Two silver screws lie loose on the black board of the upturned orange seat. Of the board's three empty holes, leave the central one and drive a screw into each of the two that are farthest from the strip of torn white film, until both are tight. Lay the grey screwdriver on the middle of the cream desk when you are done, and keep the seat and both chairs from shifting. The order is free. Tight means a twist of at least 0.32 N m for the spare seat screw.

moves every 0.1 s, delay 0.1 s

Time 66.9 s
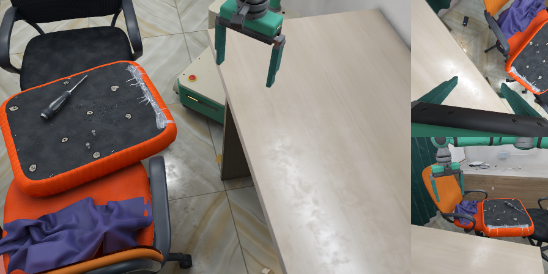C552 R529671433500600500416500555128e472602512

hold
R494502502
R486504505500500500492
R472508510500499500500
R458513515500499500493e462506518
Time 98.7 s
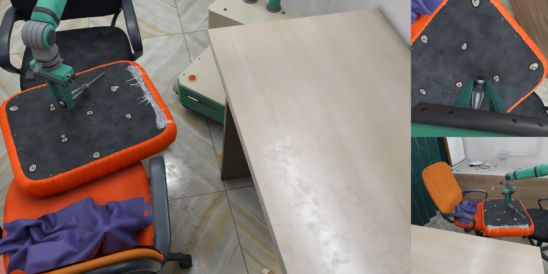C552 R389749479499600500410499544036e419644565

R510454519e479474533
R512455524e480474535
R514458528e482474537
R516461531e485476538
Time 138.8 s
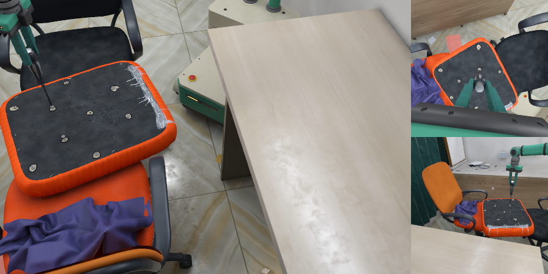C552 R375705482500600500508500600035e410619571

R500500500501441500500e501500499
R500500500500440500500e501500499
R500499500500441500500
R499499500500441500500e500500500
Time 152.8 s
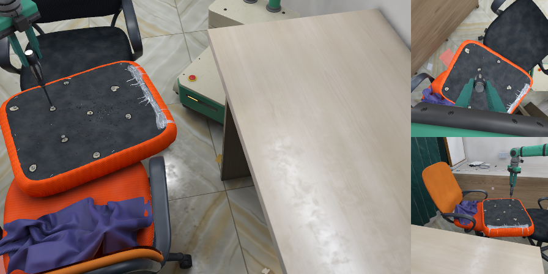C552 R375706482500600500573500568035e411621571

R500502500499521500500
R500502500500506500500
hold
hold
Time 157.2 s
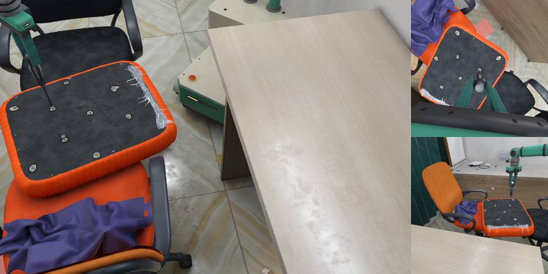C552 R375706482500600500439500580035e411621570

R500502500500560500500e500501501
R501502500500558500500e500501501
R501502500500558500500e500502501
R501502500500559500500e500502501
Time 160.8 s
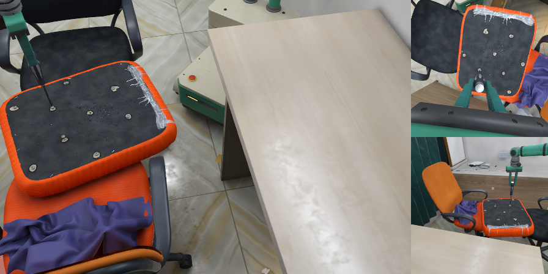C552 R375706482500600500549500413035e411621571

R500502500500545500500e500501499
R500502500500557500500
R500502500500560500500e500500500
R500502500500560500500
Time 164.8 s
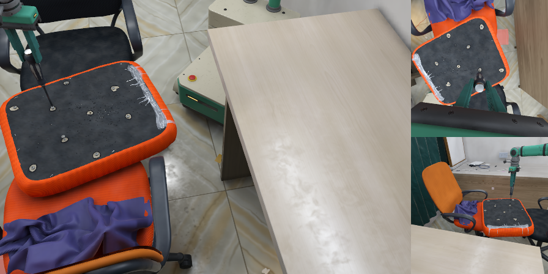C552 R375705482500600500400500490035e411621571

R500500500500441500500e500499500
R500499500500441500500e500499500
R500499499500441500500e500499500
R500499500500441500500e500499500
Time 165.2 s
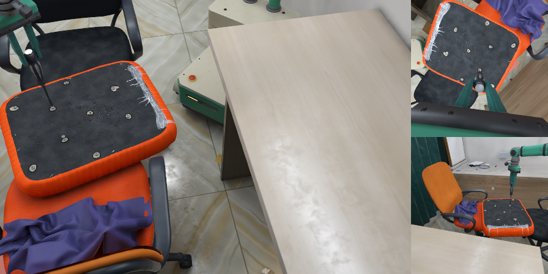C552 R375705482500600500437500423035e411621571

R500499500500441500500
R500499500500441500500e500500501
R500500500500443500500e500499500
R500503500500463500500e500501500
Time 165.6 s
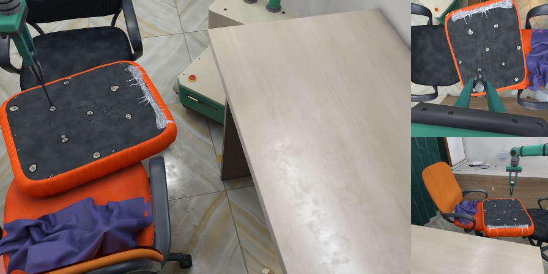C552 R375705482500600500530500405035e411621571

R500506500500489500500e500503500
R500505500500520500500e500503500
R500502500500545500500e500501500
R500502500500557500500e500501500
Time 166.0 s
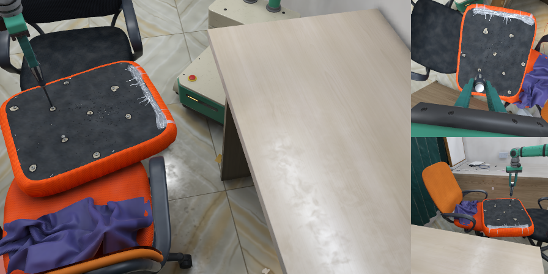C552 R375707482500600500539500408035e411621571

R500502500500560500500e500501500
R500502500500560500500e500502500
R500502500500560500500e500502500
R501502500500560500500e500501500
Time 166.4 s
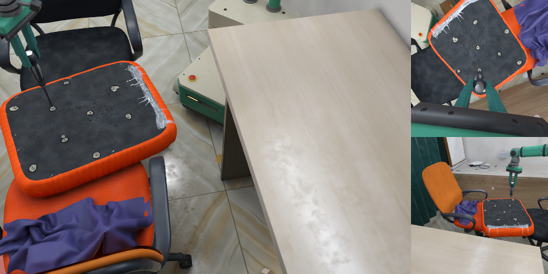C552 R375707482500600500455500410035e411622571

R501502500500560500500e500501500
R500502500500561500500e500502500
R500502500500561500500e500502500
R500502500500560500500e500501501
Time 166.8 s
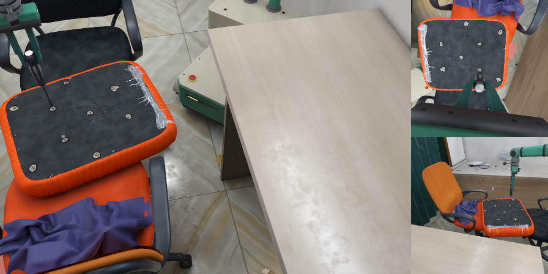C552 R375707482500600500401500490035e411622570

R501502500500560500500e500501501
R500502500500560500500e500502501
R500502500500560500500e500502501
R500502500500561500500e500502501
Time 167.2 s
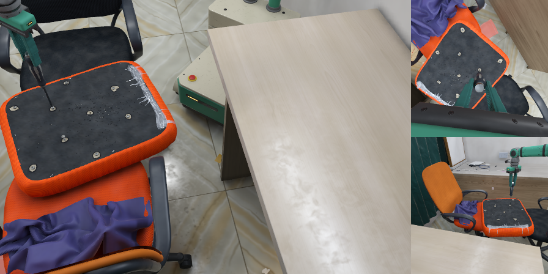C552 R375707482500600500429500570035e411622570

R501502500500561500500e500501502
R501502500500559500500e499501502
R501502500500558500500e500502502
R501502500500558500500e500502501
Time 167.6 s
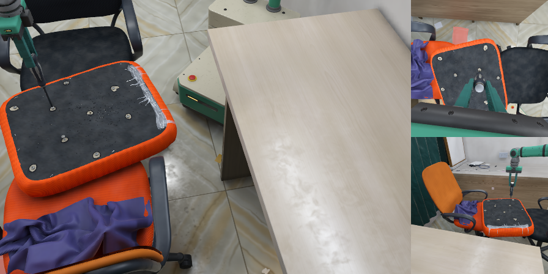C552 R375707482500600500499500600035e411622570

R501502500499559500500e500502501
R500502500499560500500e500502501
R500502500499559500500e500502501
R500502500500541500500e500502501
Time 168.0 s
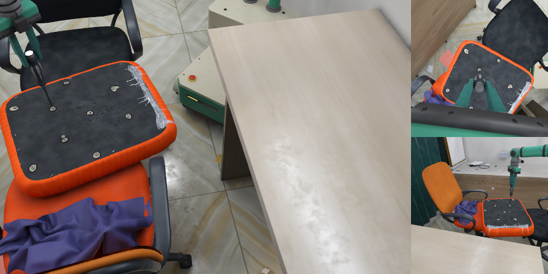C552 R375707482500600500583500556035e411623571

R500502500500517500500e500501501
hold
hold
R501498500500476500500
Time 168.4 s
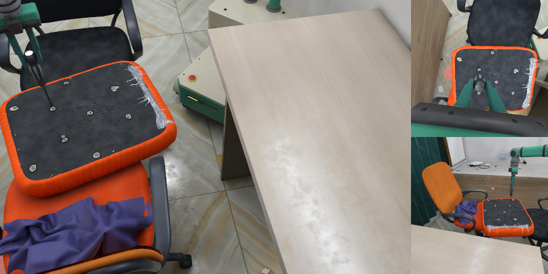C552 R375707482500600500594500534035e411623571

R501495500500451500500e499497502
R500495500500442500500e499496501
R499497500500441500500e500497499
R500500500500442500500e500499499
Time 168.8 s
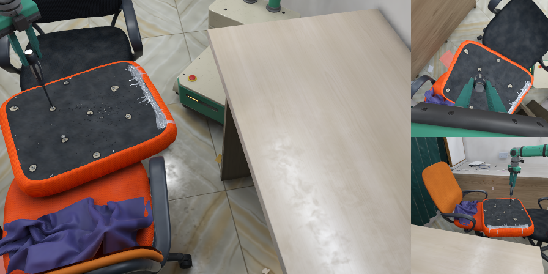C552 R375706482500600500551500586035e410622571

R500500500500443500500e500499499
R500499500500443500500e500500499
R500499500501442500500e500499499
R500500500501441500500e500499499
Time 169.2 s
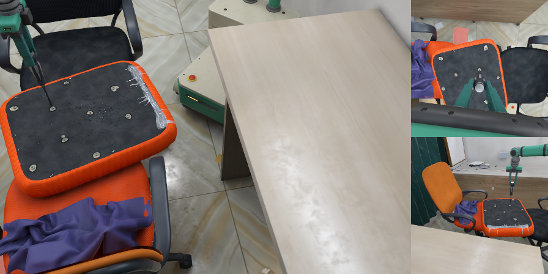C552 R375706482500600500467500594035e411621571

R500499500500440500500e500499500
R500499500500441500500e500499501
R500499500500441500500e500499500
R500500500500441500500
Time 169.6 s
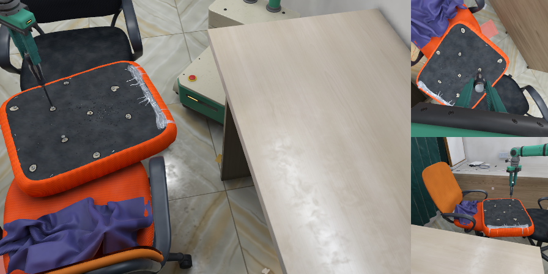C552 R375706482500600500406500534035e411621571

R500500500500441500500e500500500
R500500500500441500500e500498500
R500499499500440501500e500498500
R500499500500440501500e500499501
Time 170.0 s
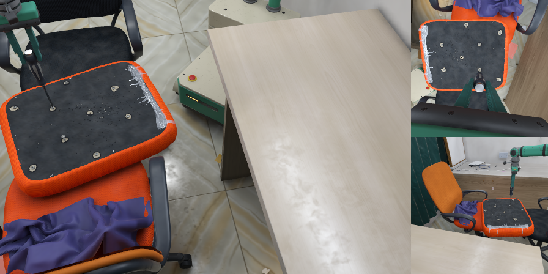C552 R375706482500600500414500448035e411621571

R500499500500441500500
R499499500500441500500e500500500
R500500500500441500500e500498500
R501499500500441500500e500498500
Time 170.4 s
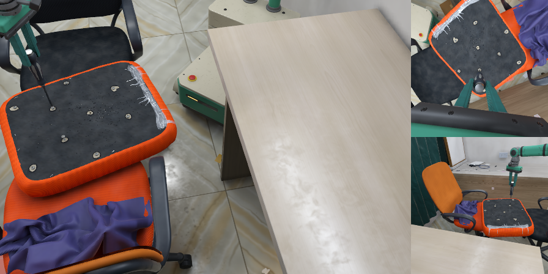C552 R375706482500600500476500403035e411621571

R500500500500443500500
R500502500500463500500
R500506500500489500500
R500505500500520500500e500501499
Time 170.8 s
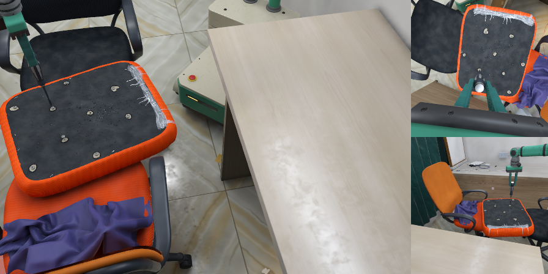C552 R375706482500600500549500413035e411622571

R500502500500545500500e500499499
R500502500500557500500e500501500
R500502500500560500500e500501500
R500502500500560500500e500501500
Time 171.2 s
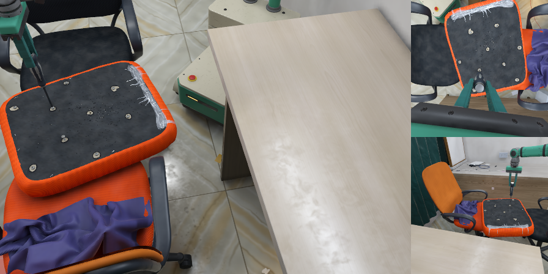C552 R375707482500600500487500401035e411622571

R500502500500560500500e500502500
R501502500500560500500e500502500
R501502500500560500500e500501501
R500502500500560500500e500501501
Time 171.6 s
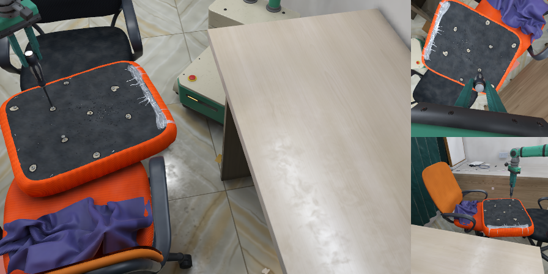C552 R375707482500600500415500447035e411622571

R500502500500561500500e500502500
R500502500500561500500e500502501
R500502500500560500500e500501501
R500502500500560500500e500501501
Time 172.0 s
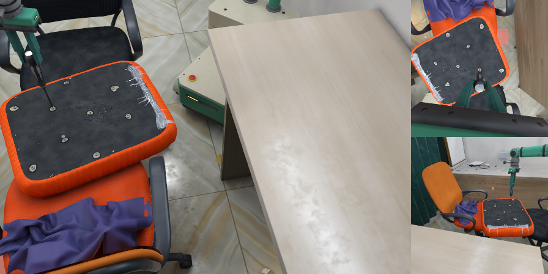C552 R375707482500600500406500533035e411622570

R501502500500560500500e500502501
R501502500500560500500e500502502
R500502500500560500500e500502501
R500502500500560500500e500502501
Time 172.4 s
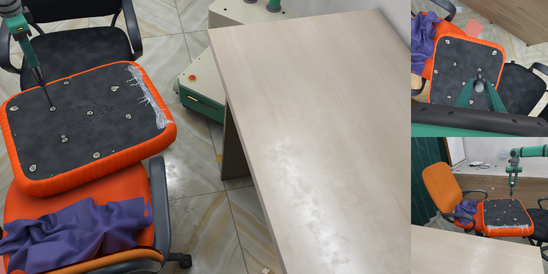C552 R375707482500600500456500590035e411622571

R501502500500559500500e500502501
R501502500500558500500e500502501
R500502500500559500500e500502501
R500502500500560500500e500502501
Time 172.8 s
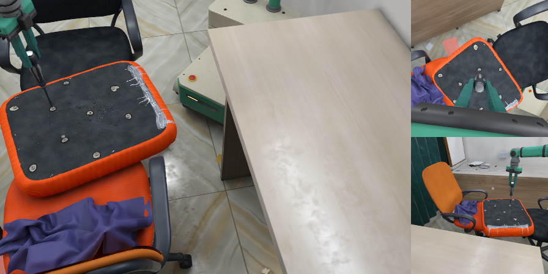C552 R375707482500600500550500586035e411623571

R500502500500559500500e500502501
R500502500500540500500e500501501
R500502500500517500500
hold
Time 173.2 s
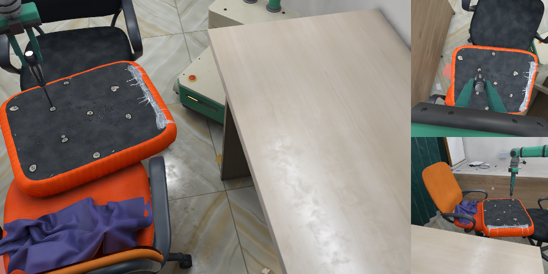C552 R375707482500600500594500535035e411623571

hold
R500498500500476500500
R500495500500451500500e499497502
R500495500500442500500e499495501
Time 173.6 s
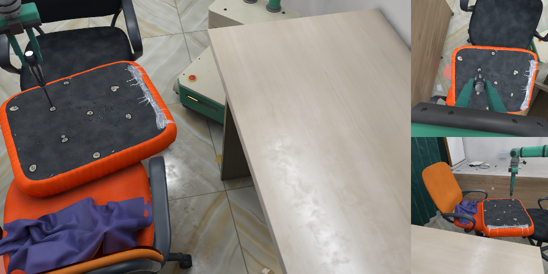C552 R375707482500600500583500556035e411623571

R500497500500441500500e500497500
R500499500500442500500e500499500
R500499500500443500500e500499500
R500499500500442500500e500499499
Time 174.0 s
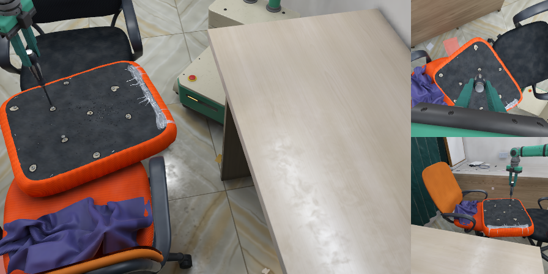C552 R375706482500600500520500598035e411622571

R500500500501441500500e500499499
R500500500501441500500e500499499
R500499500500441500500e500499500
R500499500500441500500e500499500
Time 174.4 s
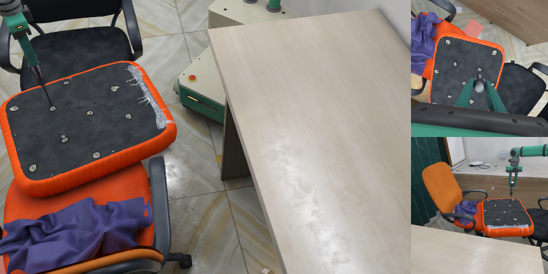C552 R375706482500600500429500571035e411622571

R500500500500441500500e500499500
R500500500500441500500e500499500
R500499500500441500500e500499500
R500499500500441500500e500499500
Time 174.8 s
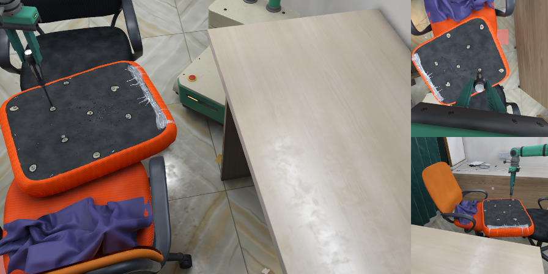C552 R375706482500600500401500490035e411621571

R500500500500441500500
R500500500500441501500e500500500
R500499499500440501500e500498500
R500499500500440500500e500498500
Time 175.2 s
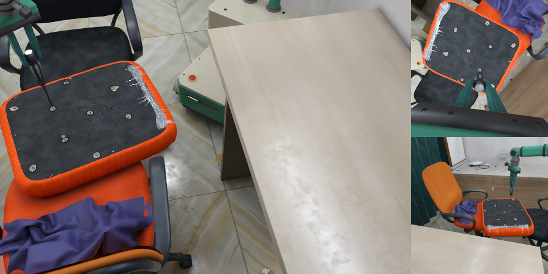C552 R375706482500600500445500416035e411621571

R500500500500441500500
R500499500500441500500e500500501
R500500500500444500500e500499500
R500503500500463500500e500501500
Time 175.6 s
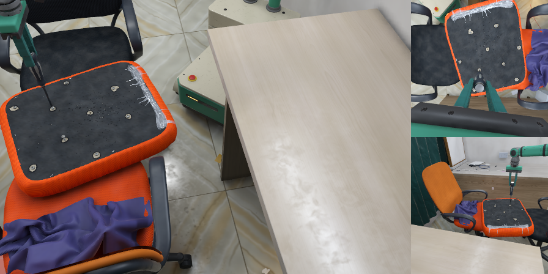C552 R375706482500600500531500405035e411621571

R500506500500488500500e501503500
R500504500500520500500e501503499
R500502500500546500500e500501500
R500502500500557500500e500501500
